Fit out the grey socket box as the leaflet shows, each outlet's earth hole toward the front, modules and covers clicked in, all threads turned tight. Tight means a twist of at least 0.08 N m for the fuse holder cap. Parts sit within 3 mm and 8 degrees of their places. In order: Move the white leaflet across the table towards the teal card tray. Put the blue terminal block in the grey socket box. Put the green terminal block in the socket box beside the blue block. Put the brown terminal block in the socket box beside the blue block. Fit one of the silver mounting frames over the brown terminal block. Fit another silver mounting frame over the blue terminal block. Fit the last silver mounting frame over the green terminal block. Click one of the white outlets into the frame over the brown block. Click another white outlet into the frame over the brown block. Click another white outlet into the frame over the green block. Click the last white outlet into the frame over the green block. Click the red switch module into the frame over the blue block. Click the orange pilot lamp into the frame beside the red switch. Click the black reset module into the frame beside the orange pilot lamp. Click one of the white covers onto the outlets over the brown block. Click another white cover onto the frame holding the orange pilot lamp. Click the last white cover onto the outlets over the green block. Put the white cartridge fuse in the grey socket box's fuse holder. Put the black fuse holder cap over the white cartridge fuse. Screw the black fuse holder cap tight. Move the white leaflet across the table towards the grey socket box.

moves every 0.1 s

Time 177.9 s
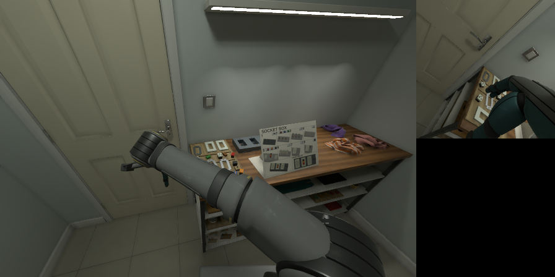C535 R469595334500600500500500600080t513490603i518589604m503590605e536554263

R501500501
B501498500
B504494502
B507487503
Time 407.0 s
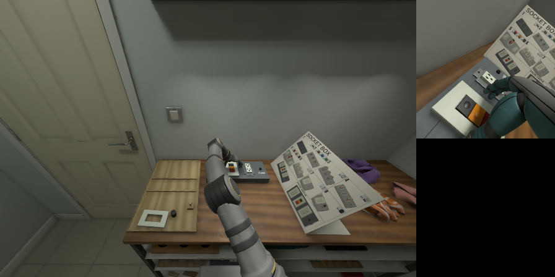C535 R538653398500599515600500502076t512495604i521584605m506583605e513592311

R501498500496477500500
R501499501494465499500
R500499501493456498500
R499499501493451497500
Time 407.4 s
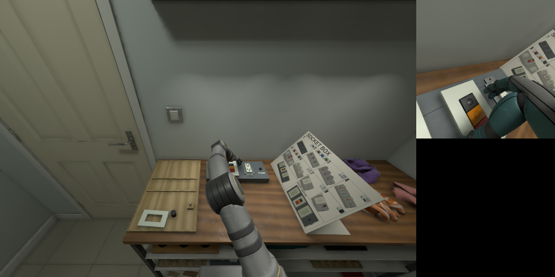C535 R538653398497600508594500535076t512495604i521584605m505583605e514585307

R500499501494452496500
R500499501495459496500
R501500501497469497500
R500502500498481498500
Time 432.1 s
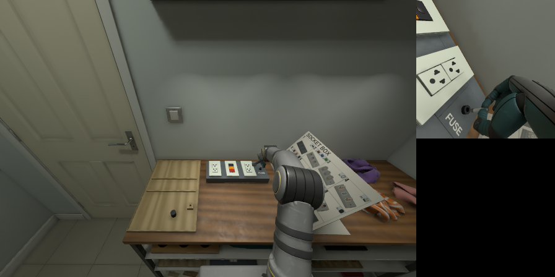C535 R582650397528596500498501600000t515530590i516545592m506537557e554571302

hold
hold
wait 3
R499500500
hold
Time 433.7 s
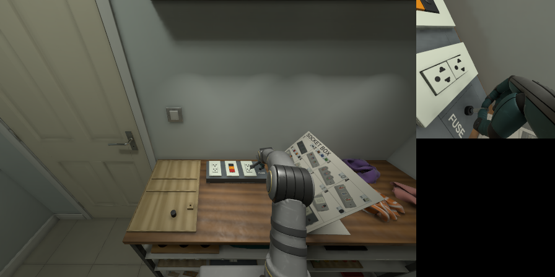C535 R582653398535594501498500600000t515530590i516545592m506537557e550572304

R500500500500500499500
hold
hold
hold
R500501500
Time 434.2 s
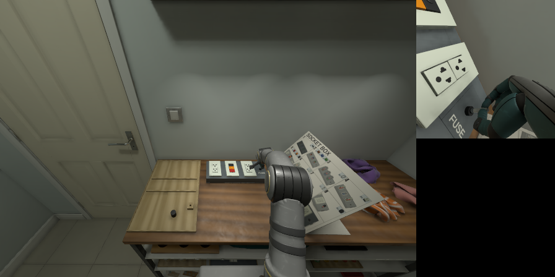C535 R581653398536593501498500600000t515530590i516545592m506537557e550572304

R501501501
R501502501i501497499
R501502501
R501502501
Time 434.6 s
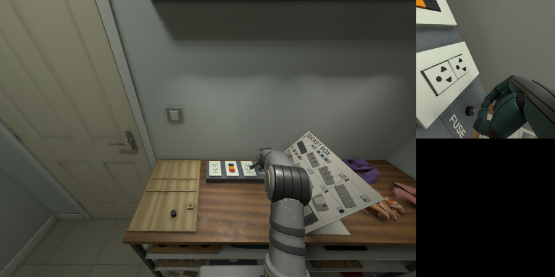C535 R582653398536593501498500600000t515530590i516545592m506537557e550573304

R501502501
R501503500
R500503500
R500504500
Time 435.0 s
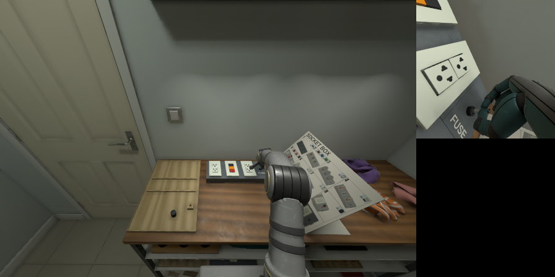C535 R582654398536593501498500600000t515530590i516545592m506537557e550573305

hold
hold
hold
hold
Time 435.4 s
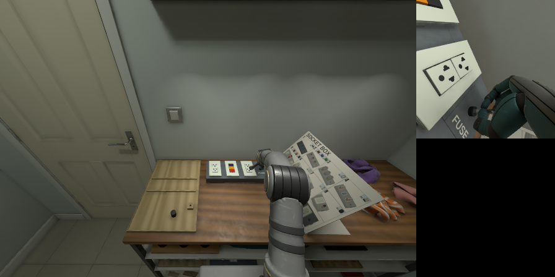C535 R582655398536593501498500600000t515530590i516545592m506537557e550574305

R501499500
R501498500
hold
hold
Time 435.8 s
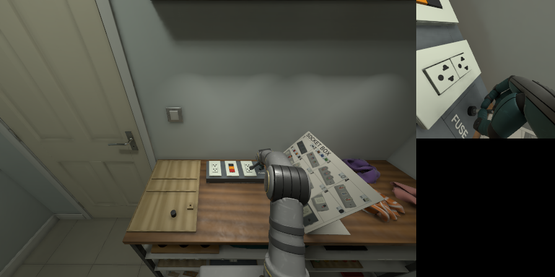C535 R582655398536593501498500600000t515530590i516545592m506537557e550573305

hold
R501500500
hold
R501501500
R500502500
R500503500
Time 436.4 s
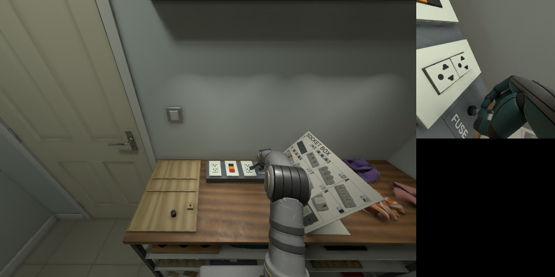C535 R582655398536593501498500600000t515530590i516545592m506537557e550574305

R500503500
hold
hold
hold
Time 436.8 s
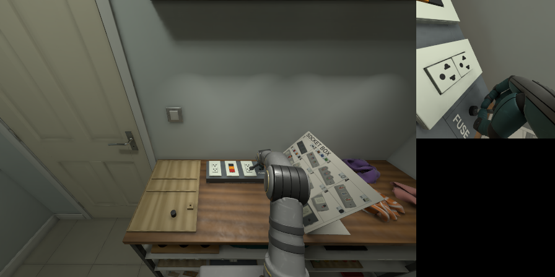C535 R582656398536593501498500600000t515530590i516545592m506537557e550574305

hold
hold
R500499500
R501498500499500501500
R501498501495500503500
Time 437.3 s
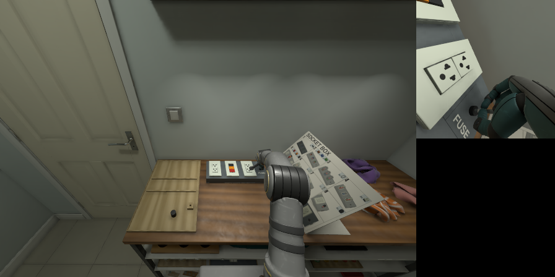C535 R582655398536593500497500600000t515530590i516545592m506537557e550574305

R502498502491500506500
R502500502488499508500
R502500502488499508500
R501500501492499506500
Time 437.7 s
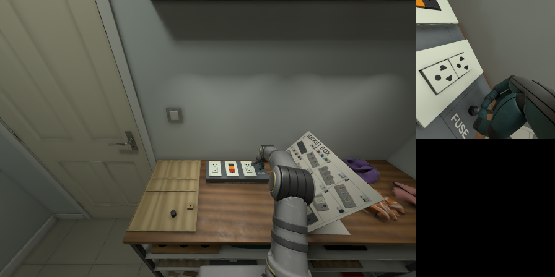C535 R582655398530595491497510599000t515530590i516545592m506537557e555577307

hold
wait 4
R501500500
hold
R501500500499500500500
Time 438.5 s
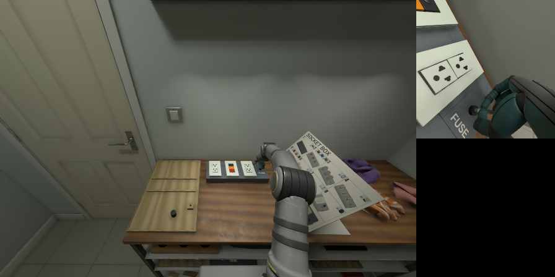C535 R582655398526596486496515599000t515530590i516545592m506537557e557578308

R501500500
hold
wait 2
R500500500
R500501500
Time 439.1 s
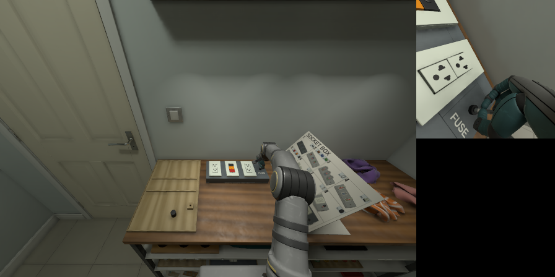C535 R582655398526595486496516599000t515530590i516545592m506537557e557579308

R500501501
R501501501
hold
R502500501
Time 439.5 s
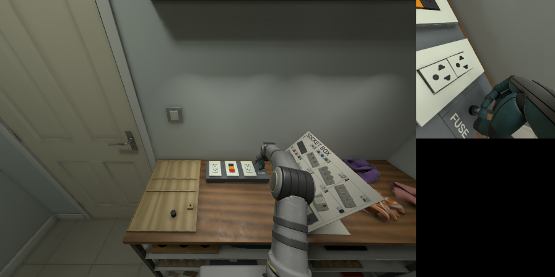C535 R583656399526595486496516599000t515530590i516545592m506537557e557579308

R501501501
hold
R500501500
hold
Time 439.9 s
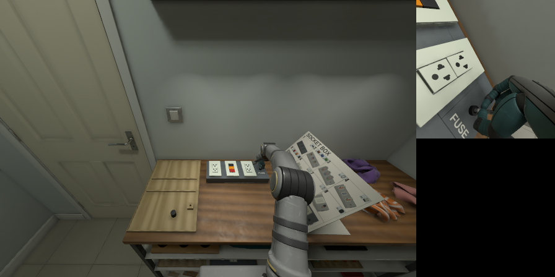C535 R583656399526595486496516599000t515530590i516545592m506537557e557580309

hold
hold
R500500500503500498500
R500500499505501496500
R499501498508501493500
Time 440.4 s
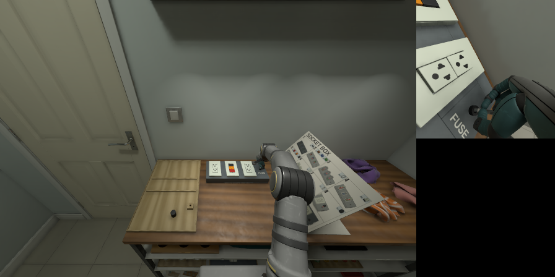C535 R583656399527595487496515599000t515530590i516545592m506537557e556579308

R498501497510501491500
R498501498510500490500
R498501498509500490500
R499501499506500493500
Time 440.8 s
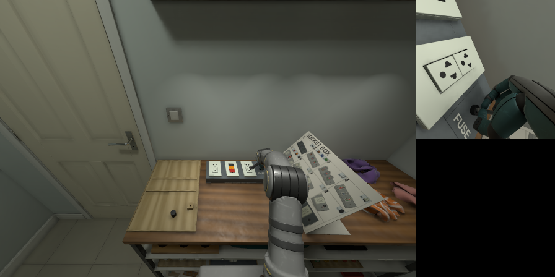C535 R583657398538593498498503600000t515530590i516544592m506537557e549575307

hold
hold
hold
hold
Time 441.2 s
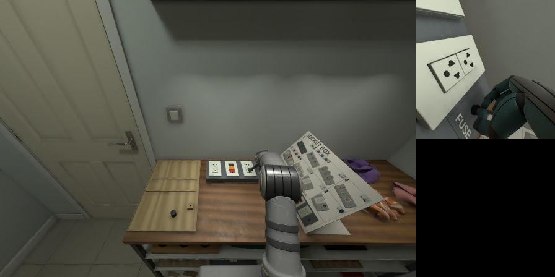C535 R583657398541591501498500600000t515530590i516544592m506537557e547575306

R499500500
hold
R499501499
hold
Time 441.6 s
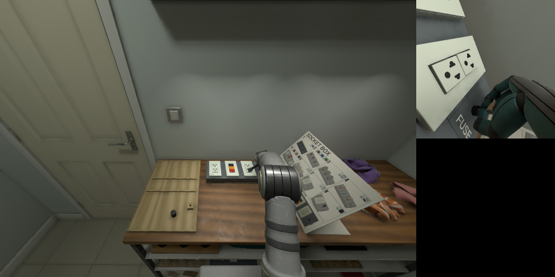C535 R582657398541591501498500600000t515530590i516545592m506537557e546575307

R500501500
hold
hold
hold
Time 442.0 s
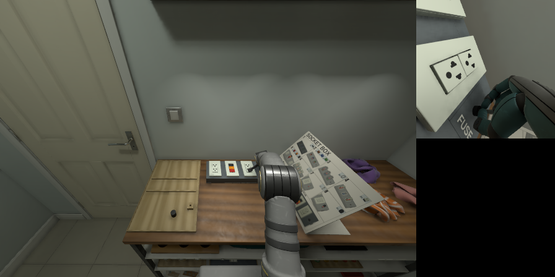C535 R582657398541591501498500600000t515530590i516545592m506537557e546575307

Rt500502500
R500499500t500501500i500499500
R500498500t500499500i500501500
R500496500t500498500i500502500
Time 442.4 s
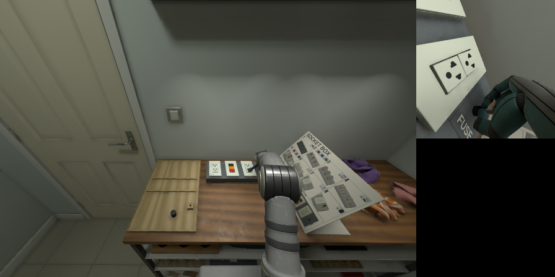C535 R582657398541591501498500600000t515530590i516545592m506537557e546575307

R500485500t500497500i500503500
R501475500t500493500i499508500m500500502
R501476499i499509499m500500503
Rt500497500m500500504
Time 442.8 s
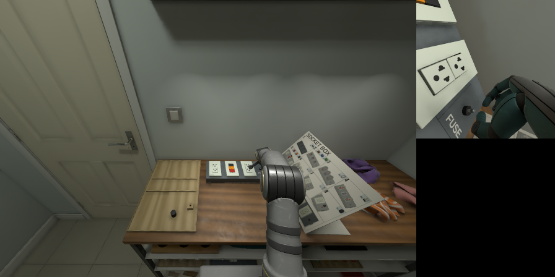C535 R582651398541591501498500600007t515525590i516552592m506537559e547572304

Ri499503500
hold
hold
Rt500499501i499501502m500500501
Rt500494507i499508508m499500510
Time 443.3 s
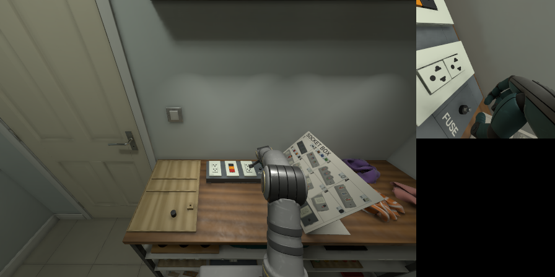C535 R582650398541591501498500600010t515524591i514556593m506537562e547572304

Rt500482513i501521513m498511529
Rt500473512i502529510m499537540
Rt499473506i504522504m500549532
Rt498481500i505511500m501536514
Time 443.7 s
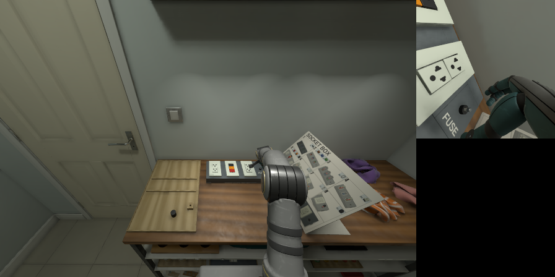C535 R582650398541591501498500600072t514495604i517585605m504575605e547572304

Rt498491499i504505499m502523502
hold
hold
hold
Rm500501500
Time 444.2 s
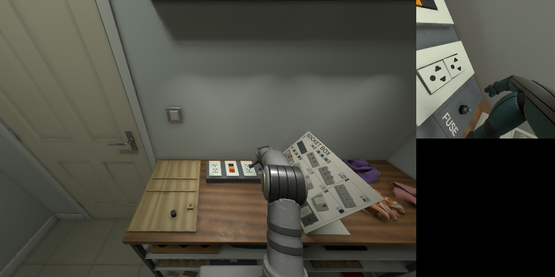C535 R582650398541591501498500600080t513490603i520588605m506589605e547572304

R496494500500499500500t500505502i500494501m500495500
R490483498499498501500t500511501i500489500m500489499
R476476495499495502500t500512501i500490500m500489500
R460478490498492503500t500511500i501494499m500488500
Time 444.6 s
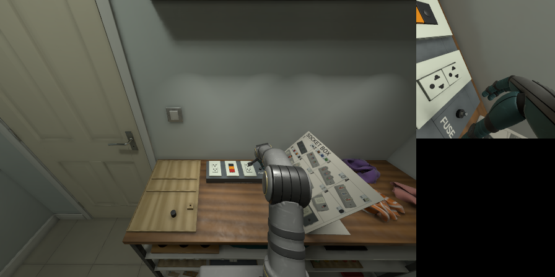C535 R578645397540592501495501600064t513500606i519576606m506579605e547570302

R444486486498488505500t500507499i501493499m500488500
R433493482497486506500t500504499i500490500m500488500
R427497478496485506500t500508500i500489500m500489500
R425499475495484506500t500511500i500495500m500495500
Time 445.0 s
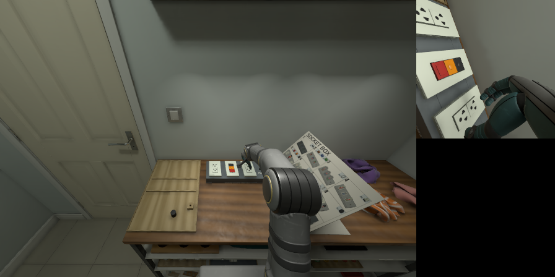C535 R555643391534594504479503598044t513509605i520565606m506565605e544564294

R424500473495484506500i500495500m500496500
R425500471495484506500t500499500
R426500469494484506500t500500499i500495499m500496499
R427500466494483506500i500499500m499500500
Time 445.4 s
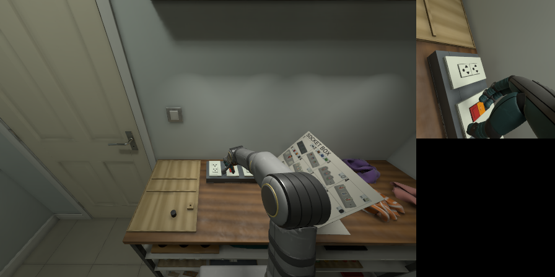C535 R529643381527596504460507592035t513513605i520561605m506561605e541560288

R429500464494483506500t500506500i500498500m500499500
R429500462494483505500t500502500i500501500m500501500
R431499461493484505500t500502500i500499500m500499500
R432500459493484504500t500501500i500501500m500501500
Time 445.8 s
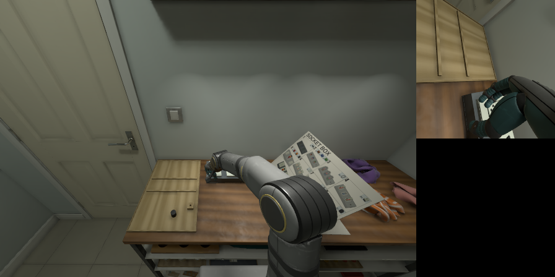C535 R505643368521598502443510581032t513516604i520561605m505561605e538558283

R433500457493484505500
R434501455493483504500
R436507453492483504500
R437515452492483503500
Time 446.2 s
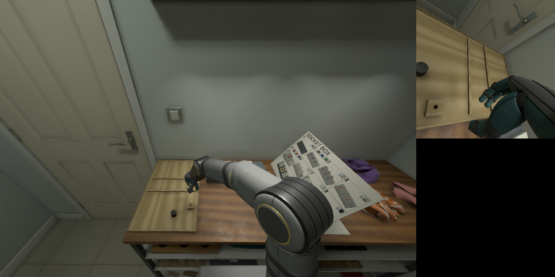C535 R482644353516599498428513568032t513517604i520561605m505562605e535558280

R441526451492483503500m500499500
R446535454493484502500
R457536461494487502500
R469529472496491502500
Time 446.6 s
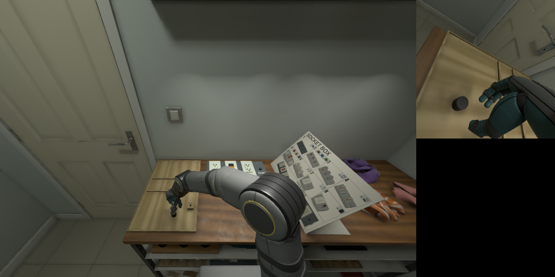C535 R466653339516599493417517554032t513517604i520561605m505561605e530560285

R482518483497495501500
R492508492
hold
hold
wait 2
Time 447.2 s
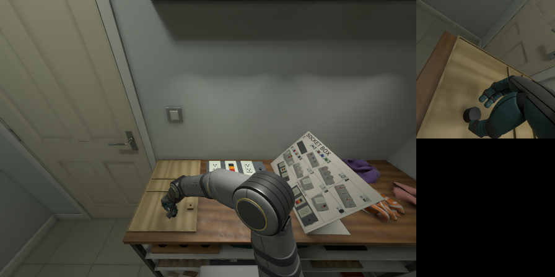C535 R461658334515598491415517550032t513517604i520561605m505561605e528562287

R502505500500499501500
R503510500
R503515500
R502515501
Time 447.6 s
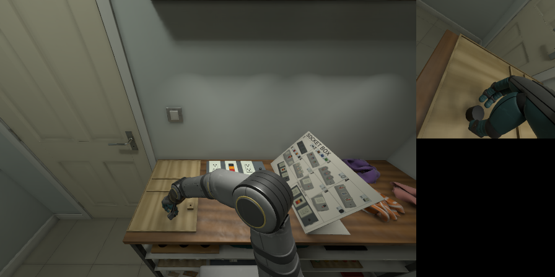C535 R462660334515599491415517549032t513517604i520561605m505561605e528563289

R501511500
R501506500
hold
hold
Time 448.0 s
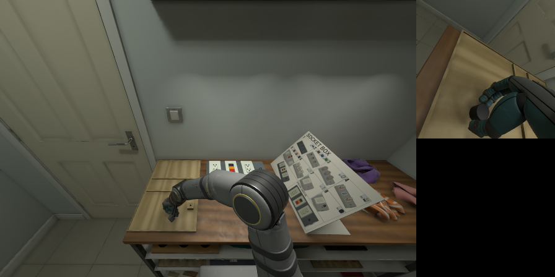C535 R462664334514599492415517549032t513517604i520561605m505561605e527564290

hold
hold
hold
R501498501
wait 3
R501500500t500503500i500497500m500498500
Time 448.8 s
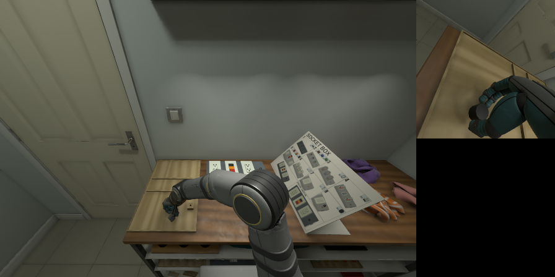C535 R462664334514599492415517549031t513517604i520561605m505561605e527564290

Rt500505500i500495500m500496500
Ri500495500m500496500
Rt500504500i500495500m500496500
Rt500504500i500495500m500496500
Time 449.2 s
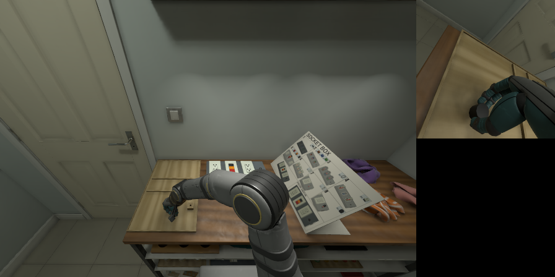C535 R462664334514599492415517549022t513522605i520556606m505557605e527564290

R501499501t500504500i500495500m500496500
R503495502t500499500i500500499m500495500
R507488505t500504499i499497499m500499499
R518475513t501511497i499495498m500497498
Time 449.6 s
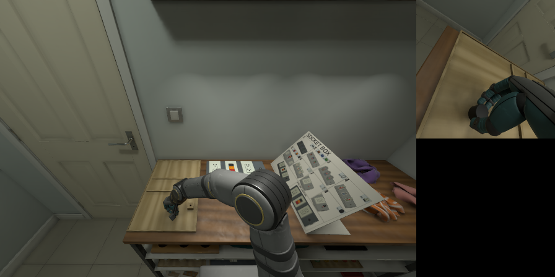C535 R463662335514599492415517549020t513521605i520554605m505555605e528563290

R530463522t501516495i499493498m500496497
R546453533500501500500t501512497i499494499m500496499
R557450541t501512497i499493498
R565456546t502513497i499492498m500494498
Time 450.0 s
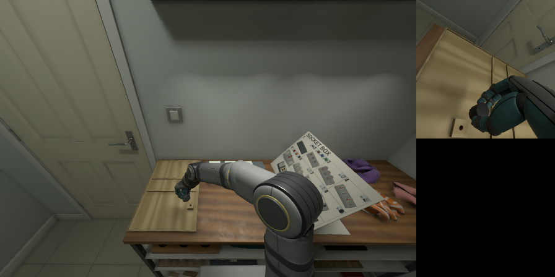C535 R478647346514599492415516550018t513524604i520554605m505555605e537560285

R567466548499501500500t502514496i499491497m500493497
R568480549t502515496
R568490549500502500500i498491497m499493497
R568497549
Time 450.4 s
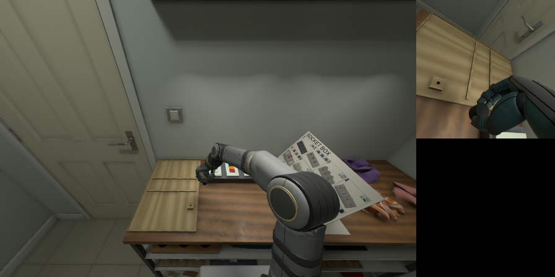C535 R498640361514599491415516551017t513524604i520554605m506555605e544560287

R568499548500502499500
R568500548
R568500548
R568500548500501500500
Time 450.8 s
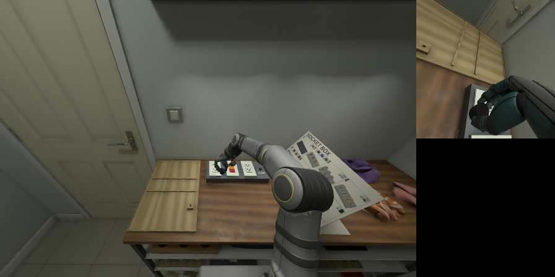C535 R523639379514599491416517552017t513524604i520554605m505554605e551567297

R567500548
R563501545501502500500
R556502541
R544510531
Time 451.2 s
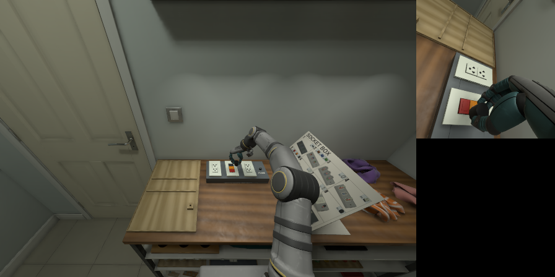C535 R544640394514599490417517553017t513524604i520554605m505554605e558579308

R530517521
R516516511
R507509505
Rt501512497i499492498m500495499
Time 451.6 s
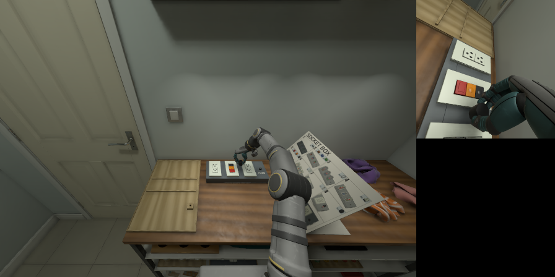C535 R550645398514599491417517553017t513524604i520554605m505554605e560588313

Rt501510497i499493498m500496499
hold
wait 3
R499499500
hold
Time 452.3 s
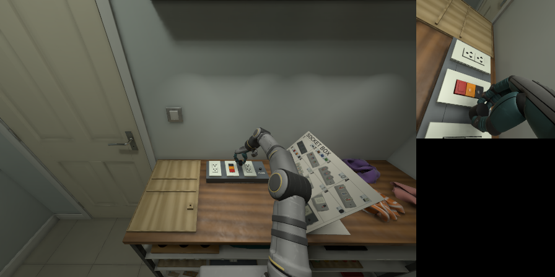C535 R550645398514599491417517554018t513524604i520554605m505554605e560587313

hold
hold
hold
B500496500
B500484500
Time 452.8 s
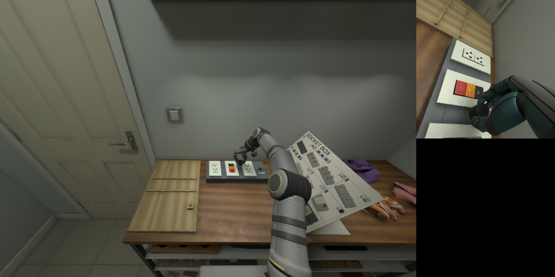C535 R549644398514599491417517553018t513524604i520554605m505554605e560587313

B500468500
B499453500
B499446500
B499445500
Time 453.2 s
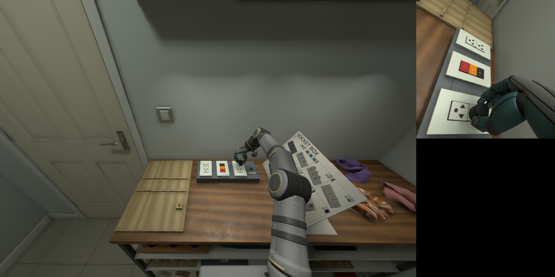C535 R550645398514599491417517554018t513524604i520554605m505554605e560587313

B500453500
R499500500 B500466500
B500483500
hold
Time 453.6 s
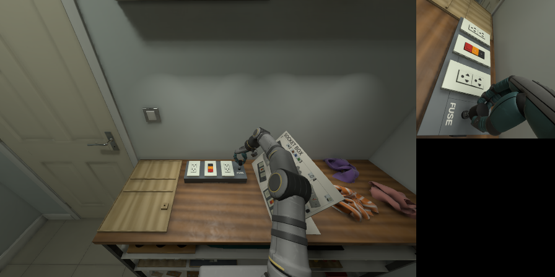C535 R549645398514599491417516553018t513524604i520554605m505554605e559587313

hold
hold
hold
R501510500
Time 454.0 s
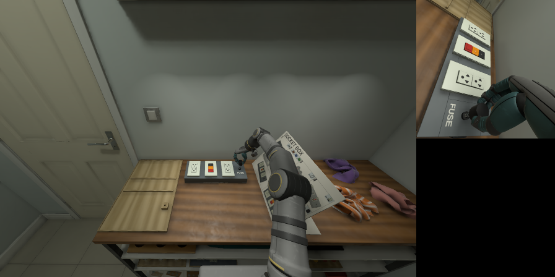C535 R549645398514599491417517554018t513524604i520554605m505554605e560587313

R501518499
R501519499
hold
hold
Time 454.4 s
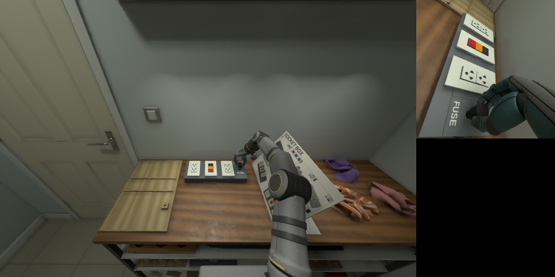C535 R550650398514599491417517553018t513524604i520554605m505554605e560588313

hold
hold
R501501500500500503500
R502502500501500506500
R502504499501500508500
